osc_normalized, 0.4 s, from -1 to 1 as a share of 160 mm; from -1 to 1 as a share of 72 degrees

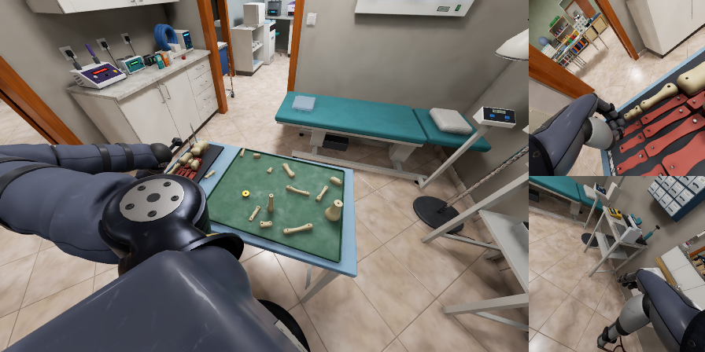R 383 -492 285, 0 0 -100, 99 -17 0, 96, tips 15 -12 123, 21 106 124, 4 106 125, -13 107 122, -28 104 102. L 64 674 51, -1 2 -100, 54 -84 -3, 0, tips 16 -40 122, 23 -54 124, 6 -56 124, -10 -40 60, -21 -37 58. Base. Head 51 48. Camera 100 61 592, 43 52 -74, 77 -63 0

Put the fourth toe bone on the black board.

[0.000, 0.000, 0.000, 0.000, 0.000, 0.000, -1.00, 0.000, 0.000, 0.000, 0.000, 0.000, 0.000, 0.000, 0.000, 0.000, 0.000, 0.000, 0.000, 0.000, 0.000, 0.000, 0.000, 0.000, 0.000, 0.000, 0.000, -0.007, 0.23, -0.007, 0.228, 0.026, -0.018, -0.241, 0.024, -0.006, 0.101, -0.213, 0.001, 0.001, 0.012, 0.001, -0.006, 0.008, 0.000, 0.000, 0.000, 0.000, 0.000]
